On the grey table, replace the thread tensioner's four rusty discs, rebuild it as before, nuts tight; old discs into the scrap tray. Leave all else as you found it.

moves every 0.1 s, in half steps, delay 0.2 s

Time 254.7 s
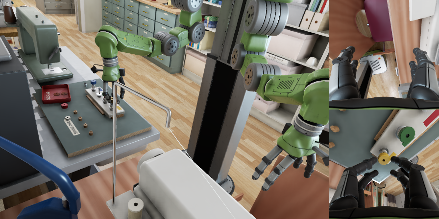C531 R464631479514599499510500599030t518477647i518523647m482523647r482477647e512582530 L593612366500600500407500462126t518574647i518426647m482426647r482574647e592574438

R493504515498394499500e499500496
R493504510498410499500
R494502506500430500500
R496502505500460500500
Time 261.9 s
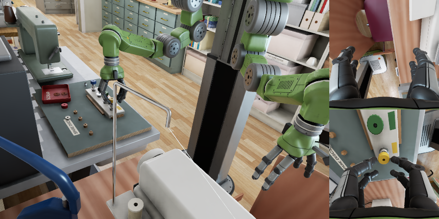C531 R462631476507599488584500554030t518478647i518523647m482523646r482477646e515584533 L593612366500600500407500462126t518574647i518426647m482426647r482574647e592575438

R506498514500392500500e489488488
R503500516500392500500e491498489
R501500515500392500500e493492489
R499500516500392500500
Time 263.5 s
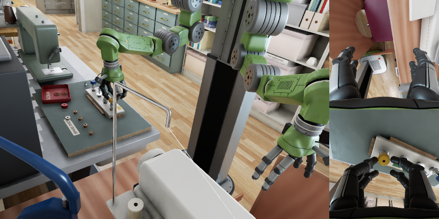C531 R462632483506599512414499551025t518480647i518521646m482521646r482479646e512579529 L593612365500600500407500462126t518574647i518426647m482426647r482574647e592575438

R507500498500558500500t500517493i500477490m500478491r500522491
R508500496500576500500t500532482i500457474m500460475r500540475
R505498491500592500500t500537476i500451464m500457467r500543467
R504498489500602500500t500533480i500456471m500470479r500530479e497518503
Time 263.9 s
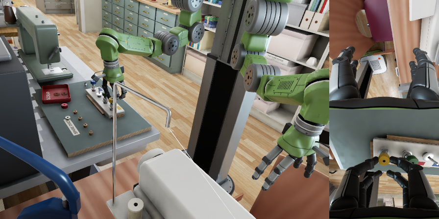C531 R463632482510599509436500577020t518483646i518518646m482507642r482493642e512580529 L593612365500600500407500462126t518574647i518426647m482426647r482574647e592575438

R501496490498606499500t500530483i500459474m500474483r500526483e500512506
R499496489498608499500t500528485i500460476m500475485r500524485e501508504 Le499492502
R497498489500608500500m500476485
R495498490500608500500t501527485i500461477
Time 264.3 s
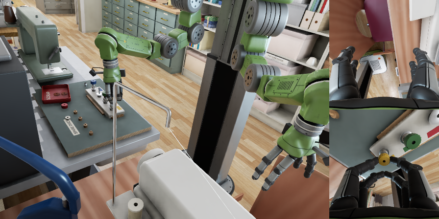C531 R464632479514599499508500600018t518484646i518518646m482505641r482495641e512584530 L593612365500600500407500462126t518574647i518426647m482426647r482574647e592575438

R492496491500608500500t501527486i500462478m500477486r500523486
R489498494500608500500
R489498496499610502500t500526486m500478486r500522486
R488498498499608502500i500463479r500522487
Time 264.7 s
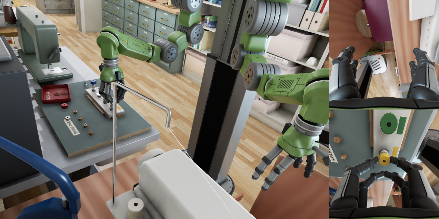C531 R462632476509599489578500563019t519484646i518518646m482505641r482495641e513591531 L593612366500600500407500462126t518574647i518426647m482426647r482574647e592574439

R487498502500608500500m500478487
R488498505500608500500m500478486r500522486
R487498506500608500500
R489498509500608500500
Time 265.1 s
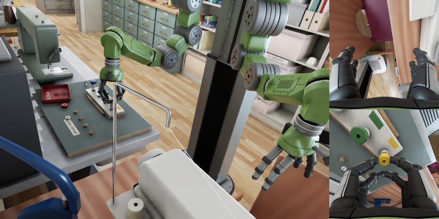C531 R458632475496599486597500475019t519483646i518518646m482505641r482495641e514599532 L593612365500600500407500462126t518574647i518426647m482426647r482574647e592574439

R490498511500608500500
R494498513498608499500
R495498515498608499500t500527486i500462478m500477486r500523486
R497498516500608500500
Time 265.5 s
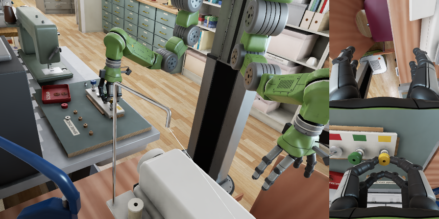C531 R456632477488599492557500418019t519483646i518518646m482505641r482495641e514602531 L593612366500600500407500462126t518574647i518426647m482426647r482574647e592574439

R501498515501606498500
R503498516501606498500
R506498514500608500500
R508498513500608500500
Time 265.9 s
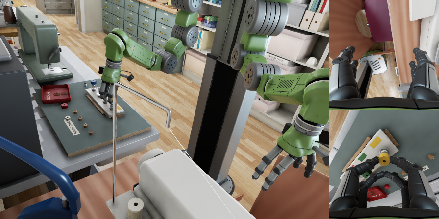C531 R455632480486599503479500402019t518483646i518518646m482505641r482495641e513603529 L593612366500600500407500462126t518574647i518426647m482426647r482574647e592574439

R511498512498608499500t500526486i501463479m500478486r500522486
R511498510498606499500
R513498506500608500500
R513498504500606500500
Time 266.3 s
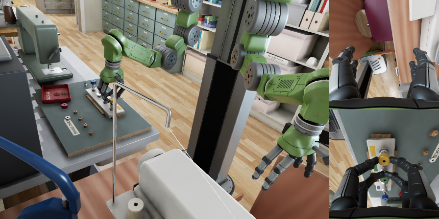C531 R458632483493599511414500448019t518483646i518518646m482505641r482495641e513597528 L593612366500600500407500462126t518574647i518426647m482426647r482574647e592574439

R512498502500590500500t500527486i501462478m500477486r500523486
R508498501500570500500
R506498502498540499500
hold
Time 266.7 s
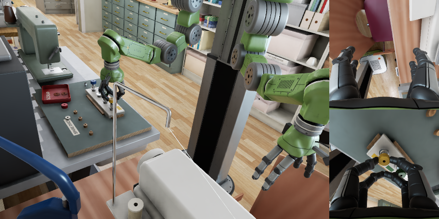C531 R461632484502599514402500517019t518483646i518518646m482505641r482495641e512591528 L593612366500600500407500462126t518574647i518426647m482426647r482574647e592574439

R499498502
hold
Rt500521490i501470485m500483490r500517490
R499498502499498502500t500507497i500489496m500494497r500506497
R499498502499492502500t500499500i500500501m500501500r500499500
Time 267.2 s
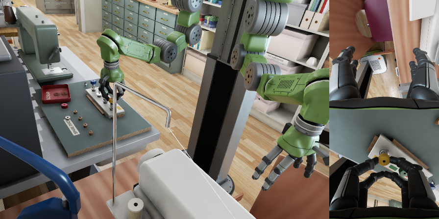C531 R461632483504599513404500528019t518483646i518518646m482505641r482495641e511590528 L593612366500600500407500462126t518574647i518426647m482426647r482574647e592574439

R497496503500480500500t500499500i500501500
R495496503500464500500t500499500i500502500m500501500r500499500
R493496502500442500500t500499500i500502500m500502500r500498500
R491496503500424500500t500498500i500503500m500502500r500498500
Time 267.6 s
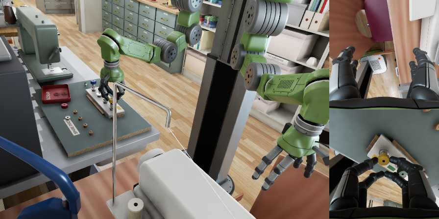C531 R460632483501599514401500513024t518480646i518520646m482507642r482493642e512589528 L593612366500600500407500462126t518574647i518426647m482426647r482574647e592574439

R489494501500410500500t500498499r500498500e510490507 Le500502500
R488494498500400500500t500499499i500500499m500502500r500498500
R489498496500396500500t501500500i500499500m500508503r500492503
R492498493500396500500i500500501m500511504r500490504
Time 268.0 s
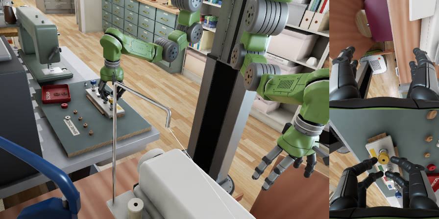C531 R458631483494599512409500458028t518478646i518522646m482509642r482491642e513588529 L593612365500600500407500462126t518574647i518426647m482426647r482574647e592574439

R494498492500396500500t500500501i500501501m500510504r500490504
R495500490500396500500m500507502r500493502
R497500489500394500500t500499500m500504501
R500500487500394500500
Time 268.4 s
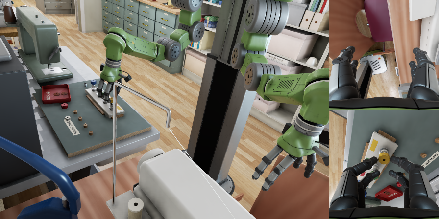C531 R455631480487599503477500403028t518478647i518522647m482520646r482480646e516588532 L593612366500600500407500462126t518574647i518426647m482426647r482574647e592574438

R504498489499396502500
R507500492499396502500
R507502492500394500500r500499501
R509504492500398500500
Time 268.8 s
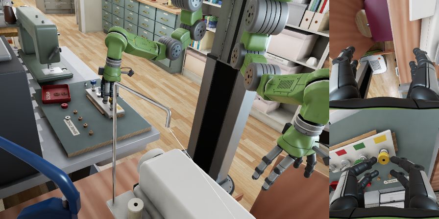C531 R456631477487599494545500411029t518477646i518522647m482522646r482478646e517587534 L593612366500600500407500462126t518574647i518426647m482426647r482574647e592574438

R510504495500412500500e496502501
R509502499500432500500
R504502501500462500500
hold
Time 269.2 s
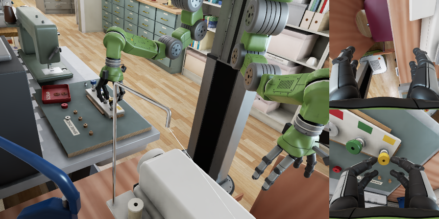C531 R458632475495599487594500467029t518477646i518522647m482522646r482477647e517587534 L593612366500600500407500462126t518574647i518426647m482426647r482574647e592574438

R501498503500498500500
hold
hold
R501500503500504500500t500502501i500497500m500498501r500504500
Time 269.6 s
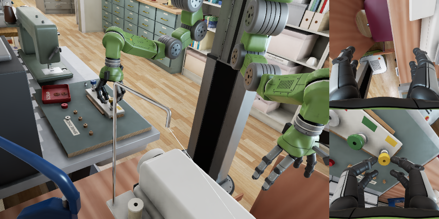C531 R458632475496599487596500472029t518477646i518522647m482522646r482477647e517586534 L593612366500600500407500462126t518574647i518426647m482426647r482574647e592574438

R499500502500510500500t500504501i500495500m500496501r500506500
R497500501498522499500t500505500i500495500m500495500r500506500
R497498503498536499500i500498499m500497499r500502499
R494498506500556500500t500517492i500476489m500477489r500523489
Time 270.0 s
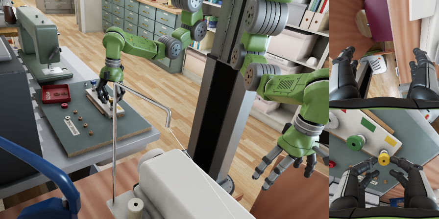C531 R458632475495599487594500467024t518480647i518520647m482520647r482481647e517586534 L593612366500600500407500462126t518574647i518426647m482426647r482574647e592574438

R493500508500576500500t500531483i500458474m500459475r500541474
R493500510500590500500t500536477i500451464m500457468r500543467
R494498513500598500500t501534480i500454468m500468476r500532476
R496498513500602500500t501533481i500454469m500468478r500532477
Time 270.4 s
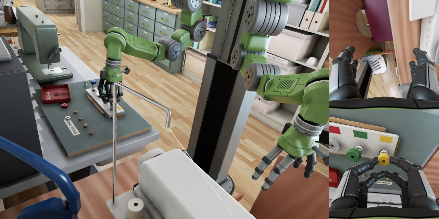C531 R457632476490599490569500427019t518483646i518517646m482505641r482496641e517589534 L593612366500600500407500462126t518574647i518426647m482426647r482574647e592574438

R498498514500602500500t501532482i500455471m500469479r500531479e495504490
R500498515500602500500i500456471m500470479r500530479e493500489
R503498516500600500500t501531483i500457473m500471480r500529480e491500489
R505498512500588500500t501530484i500458474m500472481r500528481e491500489
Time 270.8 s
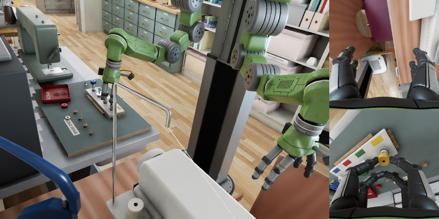C531 R455632479486599500500500400018t518483646i518517645m482505641r482496641e517591533 L593612366500600500407500462126t518574647i518426647m482426647r482574647e592574438

R505498510500570500500t501529485i500459475m500473482r500527482
R502498507498540499500t501529485i500460476m500474483r500526483
Rt501528486i500460477m500474484
R501498503500504500500i499461478m500475485r500525484
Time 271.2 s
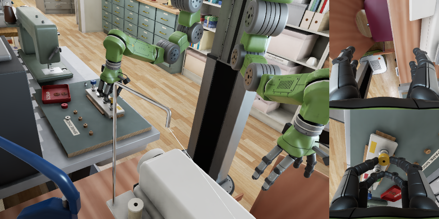C531 R456632482488599508445500417019t517482646i518517646m482505641r482495641e515591531 L593612366500600500407500462126t518574647i518426647m482426647r482574647e592574438

Rt502528486i499462478m500476485
Rt502527486i499463479m500476485r500524485
Rt502521491i499471486m500482490r500518490
Rt500507498i500489497m500493497r500507497
Rt500499500i500500501m500501500r500500499
Rt500499500i500501500r500499500
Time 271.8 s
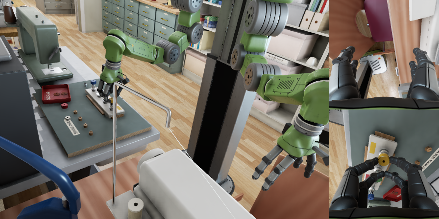C531 R456632482488599508443500418019t517482646i518517646m482505642r482495642e515591530 L593612366500600500407500462126t518574647i518426647m482426647r482574647e592574438

Rt500499499i500501499m500501499r500499499
Rt500499499i500502499m500501500r500499500
Rt500497499i500503499m500503500r500498500
Rr500498500
Rt500499500i500501500m500506501r500494501
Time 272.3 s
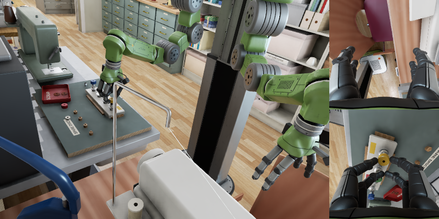C531 R456632482488599508442500418026t517479646i518521646m482508642r482493642e515591530 L593612366500600500407500462126t518574647i518426647m482426647r482574647e592574438

Rt501501501i500500501m500509503r500490503
Rt501501501i500500501m500510504r500489504
Rt501500501m500508503r500491503
hold
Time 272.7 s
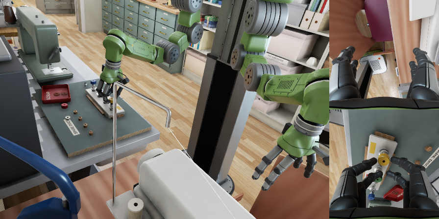C531 R456632482488599508442500419029t517477646i518522646m482514643r482487643e515591530 L593612366500600500407500462126t518574647i518426647m482426647r482574647e592574438

Rm500503501r500497501
hold
hold
R499492502r500499500
R499486502
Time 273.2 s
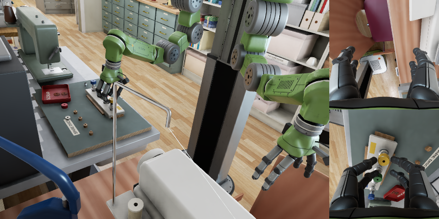C531 R456632482488599508442500419029t518477647i518522646m482522647r482478646e515591530 L593612366500600500407500462126t518574647i518426647m482426647r482574647e592574438

R501478503
R501474503i500501500
R501478503t501500500
R501486503
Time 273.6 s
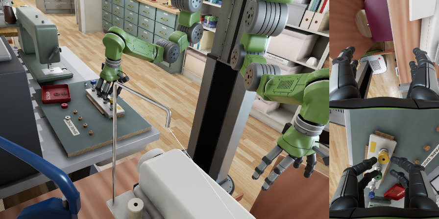C531 R456629482488599508442500419029t518477647i518522646m482522647r482477647e515590530 L593612365500600500407500462126t518574647i518426647m482426647r482574647e592574438

R499492502
hold
hold
hold
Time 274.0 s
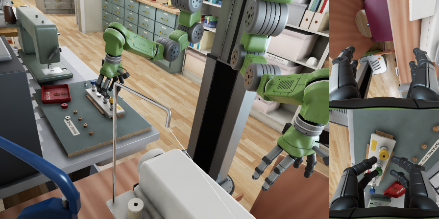C531 R456626482488599508442500419030t519477647i518523647m482522647r482477647e514588530 L593612366500600500407500462126t518574647i518426647m482426647r482574647e592574438

Rt500497501i500502501m500503501r500497501
Rt500485504i500514504m500515504r500485504
Rt500471504i500533504m500533504r500467504
Rt500459500i500543500m500543500r500457500
Rt500464496i500537496m500537496r500464496
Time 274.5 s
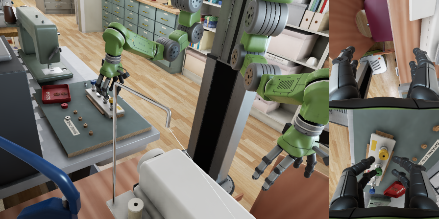C531 R456626482488599508442500419060t519462651i518537651m482537651r482462651e514588530 L593612366500600500407500462126t518574647i518426647m482426647r482574647e592574438

Ri500521495
hold
hold
Rm500501499
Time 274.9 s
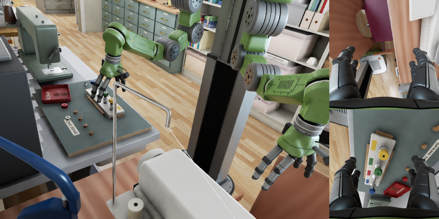C531 R456626482488599508442500419126t519427647i518572647m482572648r482428647e514588530 L593612366500600500407500462126t518574647i518426647m482426647r482574647e592574438

R497498501500496500500t500511500i500495500m500495500r500505500
R492498499500490500500t500513500i500489500m500489500r500511500
R483496494498482499500i500488500m500489500r500511500
R474494489499472497500t500507499i500489499m500490499r500510499
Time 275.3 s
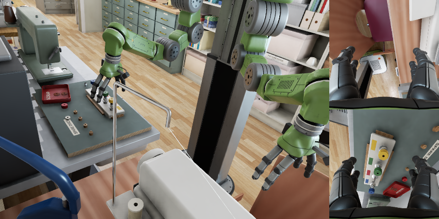C531 R456626481488599508444500417122t519433647i518570647m482570647r482430647e514588530 L593612366500600500407500462126t518574647i518426647m482426647r482574647e592574438

R463494484499464497500t500505499i500489499m500490499r500510499
R454494479498460499500t500505500i500488500m500490500r500511500
R449496477498462499500t500505500i500487500m500489500r500512500
R445498476499462497500t500507500i500487495m500488498r500512497
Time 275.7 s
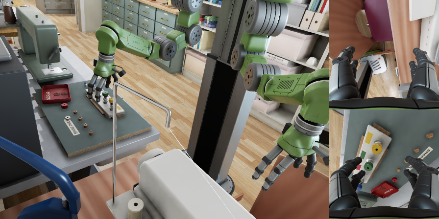C531 R449625478489599504464500407096t519443646i518555646m482556647r482444647e510586527 L593612366500600500407500462126t518574647i518426647m482426647r482574647e592574438

R439500474499462497500t500508500i500488490m500489495r500512493
R439504474499462497500t500508500i500487485m500488488r500513487
R442508473499462497500t500508497i500489489m500487486r500512487
R442510473499462497500t500509493i500489494m500489489r500510491
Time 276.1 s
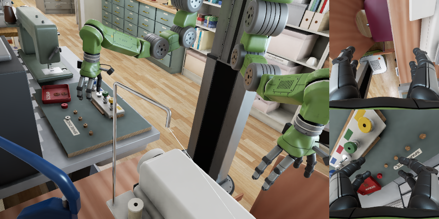C531 R436625472490600501493500400071t519451647i518538639m482541643r482460642e500583521 L593612365500600500407500462126t518574647i518426647m482426647r482574647e592574438

R443516473499462496500t500509490i500490498m500490495r500510496
R445522474499462496500t500512488i500494500m500491499r500506499
R451528476499460497500t500511491i500495500m500495500r500505500e454472474
R459534478499462497500t500509495m500495500r500504500
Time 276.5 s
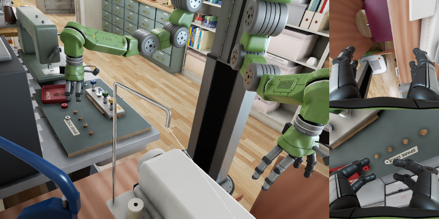C531 R424629465495600499522501402045t519463638i518524631m482527631r482474631e489578514 L593612366500600500407500462126t518574647i518426647m482426647r482574647e592574438

R468538483501462498500t500506498
R477540486501462498500t500505500
R486538491500468500500t500504500
R495534496500478500500t500506498i500494497m500495497r500505497
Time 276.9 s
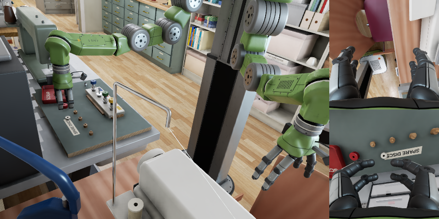C531 R415637460498600499549500413030t519475631i518521631m482521631r482478631e479572508 L593612366500600500407500462126t518574647i518426647m482426647r482574647e592574439

R500526500501488498500t500502500i500499500m500500499r500501500
R500512500t500502498i500495498m500495498r500505498
R501504503t500500501i500503501m500502501r500498501
R501502503500500500500
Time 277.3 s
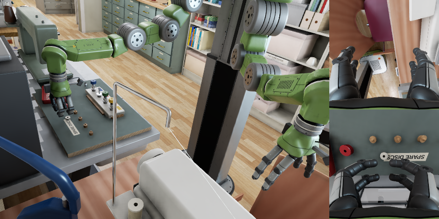C531 R414643459500600500562500421023t519480630i518518630m482519629r482481630e475571506 L593612366500600500407500462126t518574647i518426647m482426647r482574647e592574439

hold
hold
Rm500501501
hold
hold
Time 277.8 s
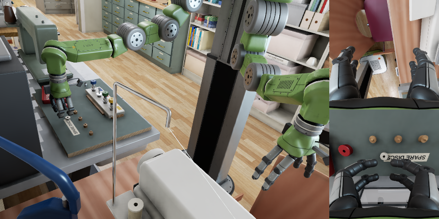C531 R413644459500600500562500421025t519480631i518521630m482520631r482480630e475571505 L593612366500600500407500462126t518574647i518426647m482426647r482574647e592574439

R501504503
R501510503
R503520503
R501528503
R501528503
R501524503
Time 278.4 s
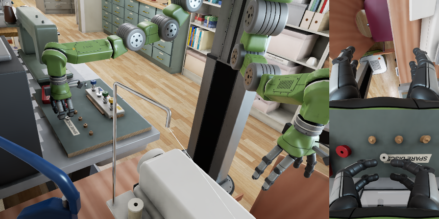C531 R414647459500600500562500421025t519480631i518521630m482521631r482480630e475572505 L593612366500600500407500462126t518574647i518426647m482426647r482574647e592574439

R501516503
R501508503
R501504503
hold
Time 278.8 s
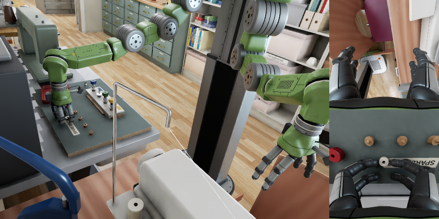C531 R414652459500600500562500421025t519480631i518521630m482521631r482480630e474573505 L593612365500600500407500462126t518574647i518426647m482426647r482574647e592574439

hold
hold
Rt500506500i500495500m500494500r500505500
Rt500510500i500489500m500489500r500510500
Rt500503499i500496499m500495498r500504499
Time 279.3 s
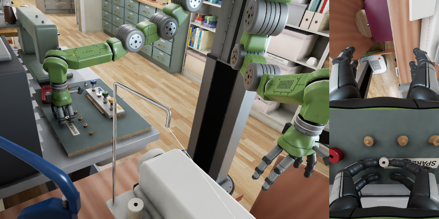C531 R414653459500600500562500421025t519480631i518521630m482521631r482480630e474573504 L593612366500600500407500462126t518574647i518426647m482426647r482574647e592574439

Rt500504497i500492496m500492496r500507496
Rt500506494i500488492m500491493r500509493
Rt500507496i500489494m500492495r500508495
R501496503t500509496i500487494m500493497r500507497
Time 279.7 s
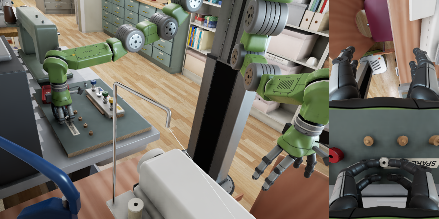C531 R414653459500600500562500421015t519485630i518516630m482511628r482488628e474573504 L593612365500600500407500462126t518574647i518426647m482426647r482574647e592574439

R501492503r500504500
R501486503
R501480504r500504499
R504468506500494500500
